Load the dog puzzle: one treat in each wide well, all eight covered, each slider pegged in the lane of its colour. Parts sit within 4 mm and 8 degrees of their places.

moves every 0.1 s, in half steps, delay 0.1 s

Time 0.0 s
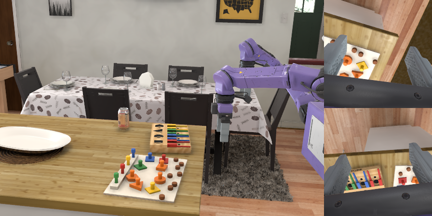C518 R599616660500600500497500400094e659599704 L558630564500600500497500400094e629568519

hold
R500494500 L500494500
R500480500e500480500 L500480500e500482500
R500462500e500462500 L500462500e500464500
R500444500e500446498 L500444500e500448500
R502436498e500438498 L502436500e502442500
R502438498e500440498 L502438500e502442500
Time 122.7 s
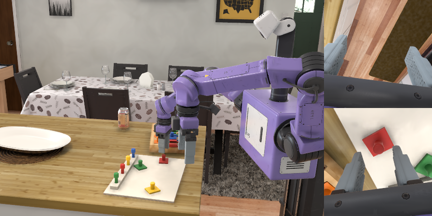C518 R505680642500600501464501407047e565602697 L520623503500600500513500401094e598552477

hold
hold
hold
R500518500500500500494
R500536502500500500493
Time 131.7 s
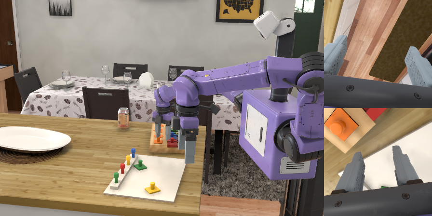C518 R502672661501600501583500444046e575608702 L520623504500600500513500401094e598552477

R425500387497550504500e390412413
R425504387498548502500e395436408
R425508387498548502500e398452400
R429518389498546502500e407470399
R435528399498544502500
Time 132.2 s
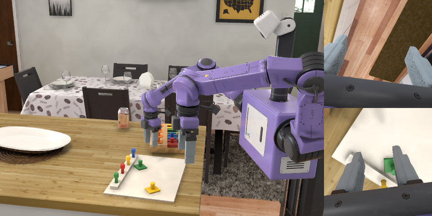C518 R488673641501600501560500420046e553589685 L520623504500600500513500401094e598552477

R448536417498542502500
R463540444498538502500
R479534470498530502500
R490524488
R497512495500510502500
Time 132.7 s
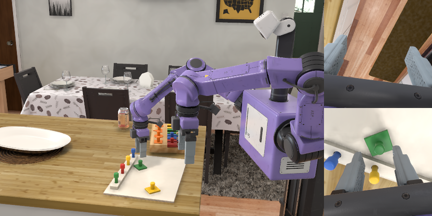C518 R478679626501600500535500406046e540588669 L520623503500600500513500401094e598552477

hold
hold
hold
hold
R500518502500500500494
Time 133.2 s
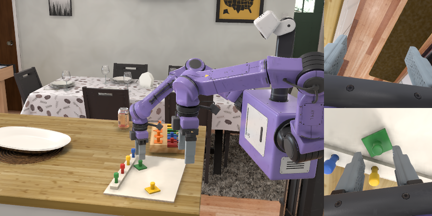C518 R478680625500600500533500405046e539588669 L520623503500600500513500401094e598552477

R500536502500500500493
R500550502
R500550500e488526498
R500536500
hold
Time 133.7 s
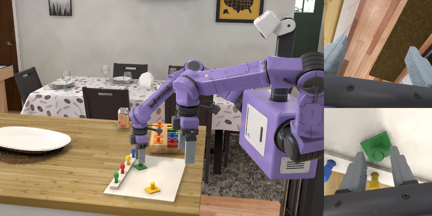C518 R478687625500600500533500405039e537592668 L520623503500600500513500401094e598552477

hold
R500502500500500502461
hold
hold
hold
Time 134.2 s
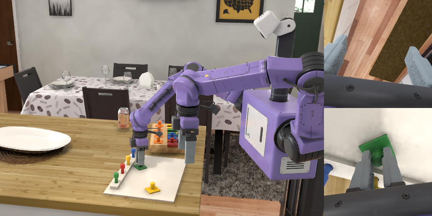C518 R478689625500600500533500405019e537592668 L520623503500600500513500401094e598552477

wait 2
R500482500
R502460502
R508424514500496500500
R517400530500490500500
R536394559500482498500e567468567
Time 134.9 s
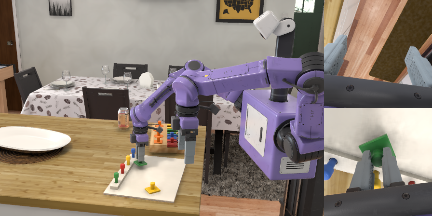C518 R478682626499600500533500406019e539590669 L520623503500600500513500401094e598552477

R551408587500476498500
R565436612500472498500
R572462627500468498500
R579482634500464498500e616564611
R581494637500462498500e623596606
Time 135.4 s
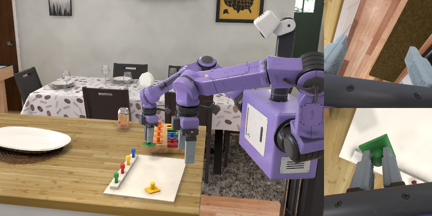C518 R490667647499600500551500414019e560589690 L520623504500600500513500401094e598552477

R581500635500460498500e625642596
R582504631502458498500
R580506631502458498500e614698545
R579506634502458498500e609682518
R580504641502460498500e602648498
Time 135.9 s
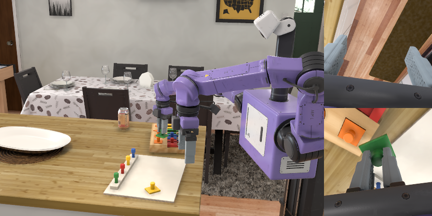C518 R505667672499600498572499431019e583622704 L520623504500600500513500401094e598552477

R583502645504460499500
R583502643504460499500
R583504643504460499500e582558483
R584508641502462498500e578534486
R582514641502464498500e571514489
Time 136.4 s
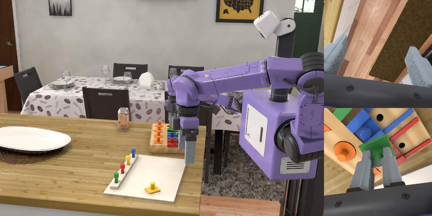C518 R519667697499600499587500450019e597639702 L520623503500600500513500401094e598553477

R577530632502466498500e565514488
R570548617502468498500e552526481
R552560585502472498500e533538478
R533560555502478498500
R516544525
